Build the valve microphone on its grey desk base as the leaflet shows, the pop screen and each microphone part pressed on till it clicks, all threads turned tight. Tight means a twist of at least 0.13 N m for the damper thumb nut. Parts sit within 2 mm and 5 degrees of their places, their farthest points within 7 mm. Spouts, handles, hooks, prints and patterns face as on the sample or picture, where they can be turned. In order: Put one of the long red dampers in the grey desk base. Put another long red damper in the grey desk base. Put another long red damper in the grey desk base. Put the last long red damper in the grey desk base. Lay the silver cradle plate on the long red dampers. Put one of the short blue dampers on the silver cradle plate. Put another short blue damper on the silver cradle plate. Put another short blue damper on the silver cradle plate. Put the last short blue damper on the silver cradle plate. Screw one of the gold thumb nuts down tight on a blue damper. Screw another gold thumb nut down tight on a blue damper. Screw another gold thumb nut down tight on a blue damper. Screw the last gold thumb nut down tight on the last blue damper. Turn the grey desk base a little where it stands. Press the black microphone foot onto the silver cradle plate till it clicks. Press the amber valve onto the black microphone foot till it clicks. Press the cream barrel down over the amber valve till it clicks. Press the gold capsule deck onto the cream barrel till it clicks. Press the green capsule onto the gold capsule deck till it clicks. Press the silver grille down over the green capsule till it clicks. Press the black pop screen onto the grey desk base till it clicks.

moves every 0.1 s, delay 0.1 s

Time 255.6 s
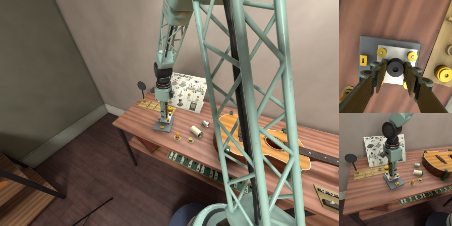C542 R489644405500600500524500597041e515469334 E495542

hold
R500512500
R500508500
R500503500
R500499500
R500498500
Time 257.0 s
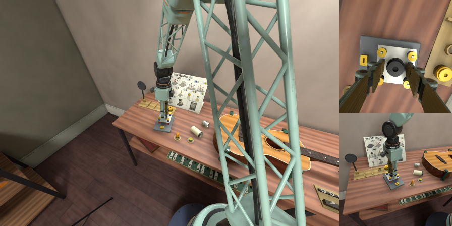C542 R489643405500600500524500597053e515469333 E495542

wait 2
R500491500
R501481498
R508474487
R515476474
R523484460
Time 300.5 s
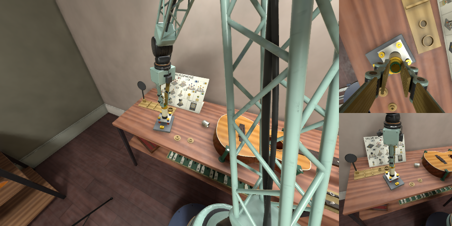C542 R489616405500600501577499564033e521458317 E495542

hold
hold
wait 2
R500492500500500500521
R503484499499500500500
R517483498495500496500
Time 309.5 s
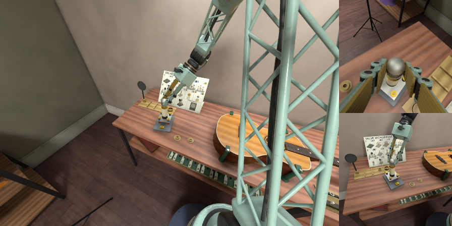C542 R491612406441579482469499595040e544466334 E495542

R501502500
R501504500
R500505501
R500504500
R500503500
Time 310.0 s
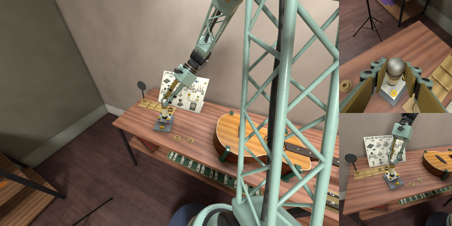C542 R491613406441579482469499595040e544466335 E495542

hold
hold
hold
R499503500
R499506500
R499508500500500499500
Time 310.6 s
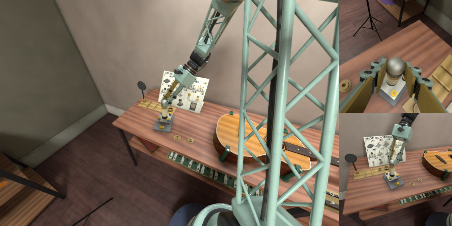C542 R491614406441579482469499595040e544467335 E495542

R499512500500500498500
R498515499
R498517499501500497500
R498517499
hold
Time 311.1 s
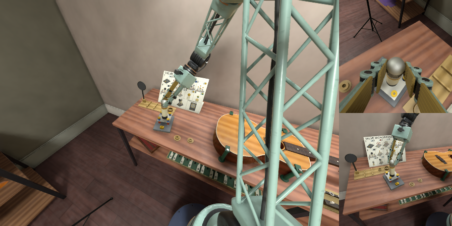C542 R491614406441578481469499595040e544468337 E495542

hold
R498512499
R499508499501500498500
R499504499
R500500500501500499500
R500499500
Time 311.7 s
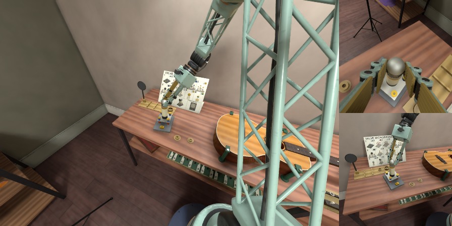C542 R491614406440578481469499595040e544467336 E495542

R500499500
hold
hold
R500499500500500500516
hold
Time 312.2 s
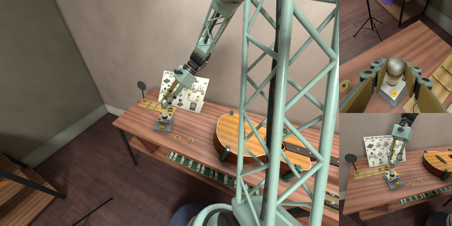C542 R491614406441578481469499595040e544467336 E495542

hold
hold
hold
hold
R500492500500500500540
R500482500500500500540
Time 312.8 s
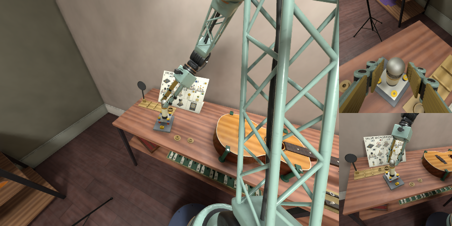C542 R491614406441578481469499595056e544467335 E495542

R500467500501500499540
R498460503501498499540
R487466515502493496531
R475482530502488492500
R466494538503486490500
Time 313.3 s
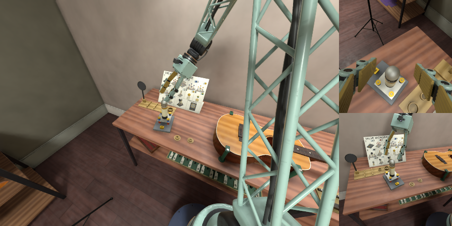C542 R489599408444581481466498594097e542462329 E495542

R467497539505485490500
R467499539506485491500
R466500540507485491500
R467500539508486492500
R467499539509486492500
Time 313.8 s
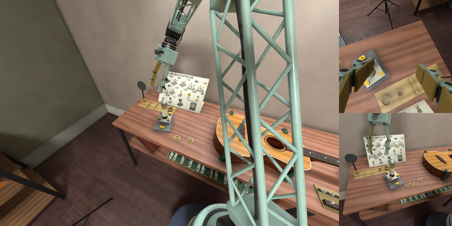C542 R473596428467591475441501581102e525474343 E495542

R467500539509486493500
R466500539510486493500
R467500539510486493500
R466499539511486494500
R466501540511485494500
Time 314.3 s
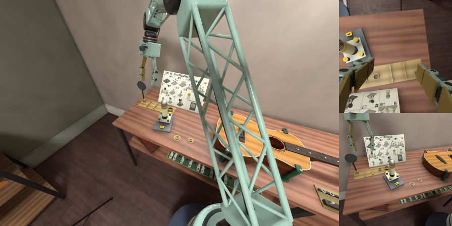C542 R457594448486597481422501563102e508489355 E495542

R468501539511485495500
R469505537511486496500
R472509534511488496500
R480513523508492498500
R489516512505496499500
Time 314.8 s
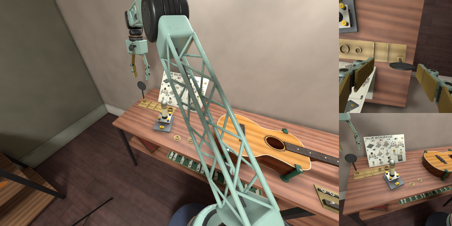C542 R441595467499600495409501542102e492506364 E495542

R498511505
hold
hold
hold
R499507500
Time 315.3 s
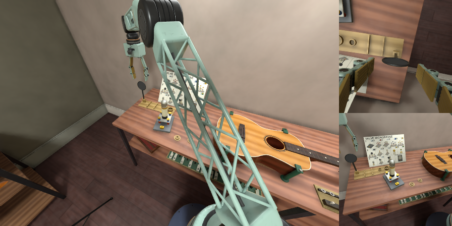C542 R439599470500600499408500538102e490508365 E495542

R499514500
R500521500
R500524501
R500525501
R500526500
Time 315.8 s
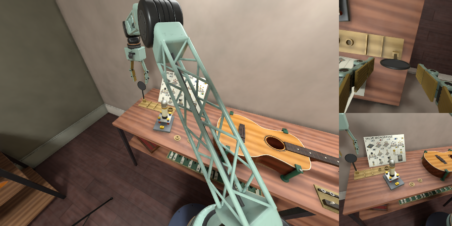C542 R439607470500600500408500538102e489509365 E495542

R500522499
R500516500
R500508500
hold
R500500500
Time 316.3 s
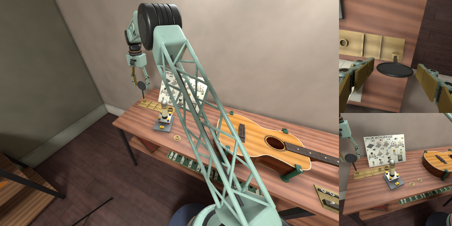C542 R439617470500600500408500538102e489510366 E495542

hold
R500500500500500500460
R500500500500500500460
R500500500500500500460
R500500500500500500460
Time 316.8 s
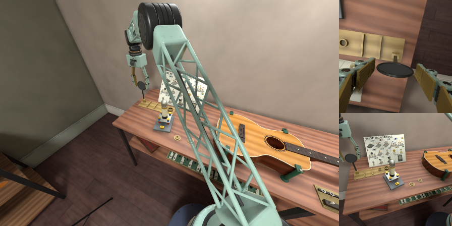C542 R439617471500600500408500538091e489510366 E495542

R500500500500500500490
R500500500500500500490
R500500500500500500490
hold
hold
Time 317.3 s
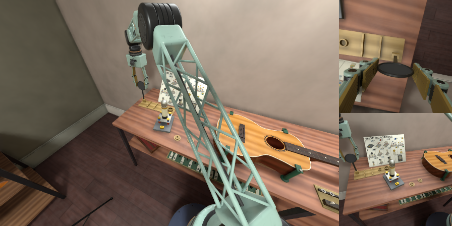C542 R439617470500600500408500538081e489510366 E495542

hold
R500491500
R500480499
R502466496
R505461490500499500500
R514468476
R521481462499498500500
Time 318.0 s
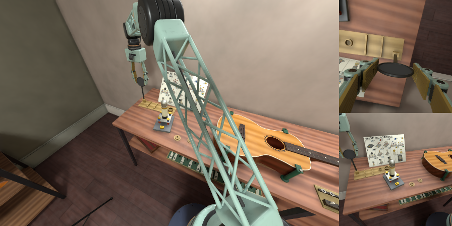C542 R439605469500600500407500538081e490505363 E495542

R526492453499497500500
R527493450499497500500
R528494449499497499500
R527494450498497499500
R527495451498497498500
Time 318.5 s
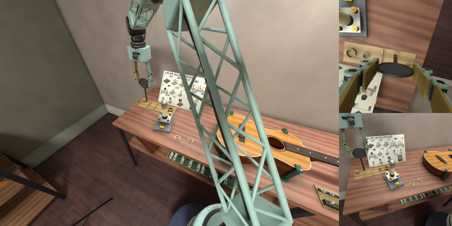C542 R452599446499600502406498534081e501480342 E495542

R527495451498497499500
R527495451497497499500
R527495450497498499500
R526495451497498499500
R527495451498497499500
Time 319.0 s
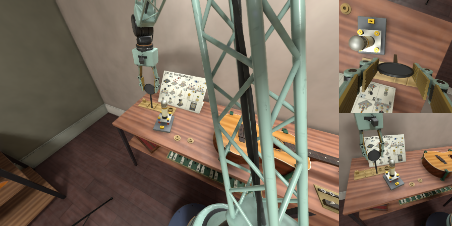C542 R466597419499600502404498529081e512462321 E495542

R527495451498497499500
R527496451498497498500
R526499454498497498500
R524503458
R517508470497499499500
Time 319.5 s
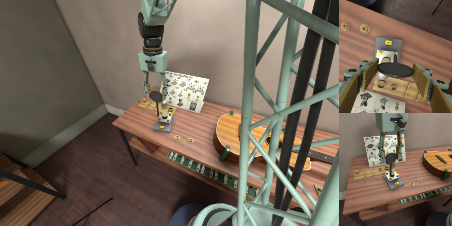C542 R479595394499600502403499524081e522451300 E495542

R509512484
R503511496498499499500
R500507500
hold
R499501500
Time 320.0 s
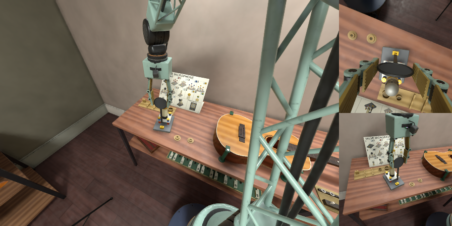C542 R484600385500600500402500522081e524449296 E495542

R500500500
hold
hold
hold
R500504499501500500500
R500508497502501500500
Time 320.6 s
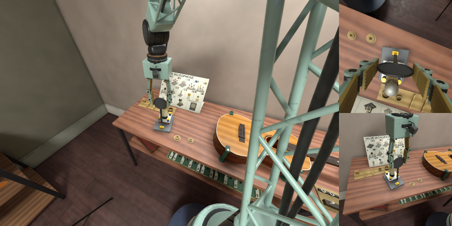C542 R484600385500600500403500522081e524449296 E495542

R500516497
R500520499
R500519501
R500512500
hold
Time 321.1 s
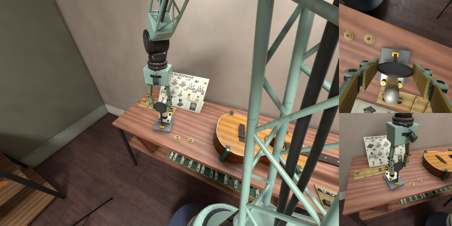C542 R484608384500600502403500523081e523450298 E495542

R500501500
hold
hold
R500502500
R501504500
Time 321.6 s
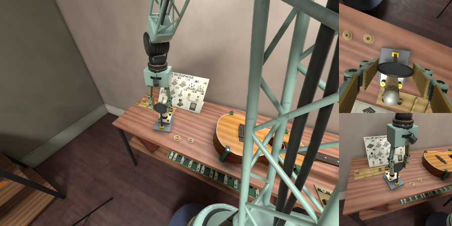C542 R484609384500600502403499523081e522450299 E495542

R501505500
R500504500
hold
R500501500
hold
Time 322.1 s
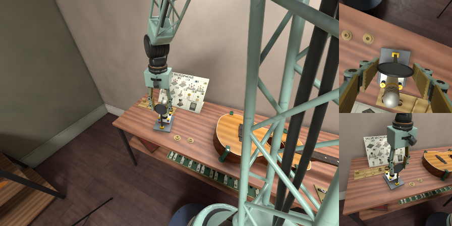C542 R484611384500600502403500523081e522451300 E495542

hold
R500503500
R499507500
R499509500
R500508499
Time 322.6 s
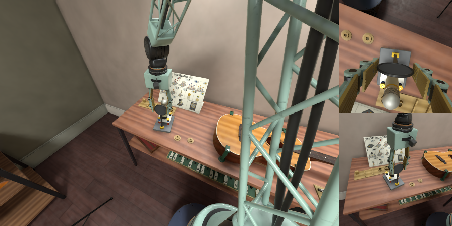C542 R484613384500600502403500523081e521452301 E495542

R500509499
R500512499
R500515499
R500518499
R500519499
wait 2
R500514499
R500509499
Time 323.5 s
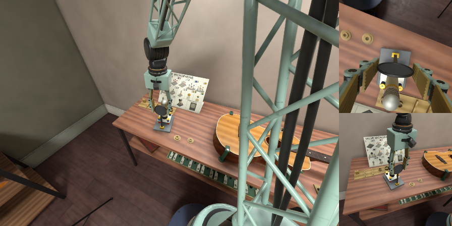C542 R484613385500600502403500523081e521452302 E495542

R500504499
R500500499
R500499499
hold
hold
R500499499500500500517
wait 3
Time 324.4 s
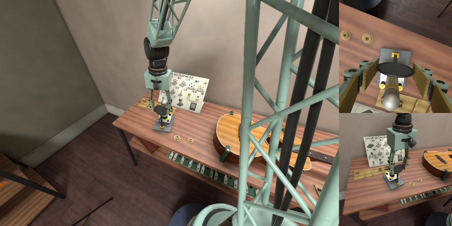C542 R484613384500600502403500523082e521451301 E495542

hold
hold
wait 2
R500493501
R500483500
R500471500
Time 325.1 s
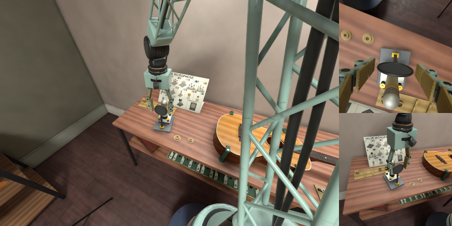C542 R484611384500600502403500523098e522451300 E495542

R500463500
R500459500
R500460500
R500469501
R500479501
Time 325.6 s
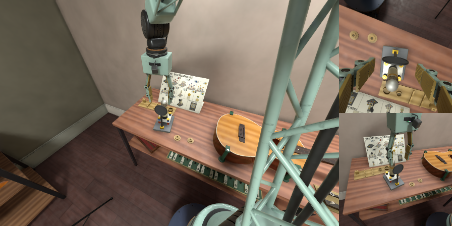C542 R484592384500600503403499523098e526447291 E495542

R500490500
hold
hold
hold
hold
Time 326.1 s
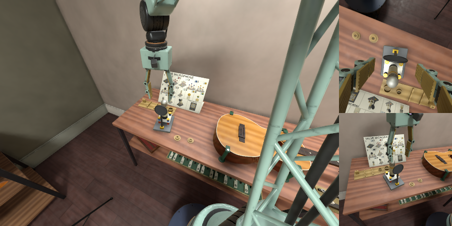C542 R484588384500600502403500523098e527446288 E495542

hold
hold
hold
hold
hold
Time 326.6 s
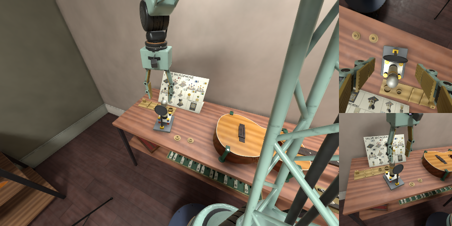C542 R484588384500600502403500523098e527446288 E495542

hold
hold
hold
hold
hold
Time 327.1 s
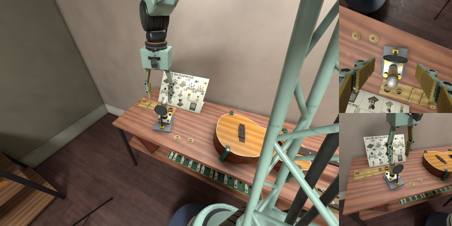C542 R484588384500600502403500523098e527446288 E495542

done
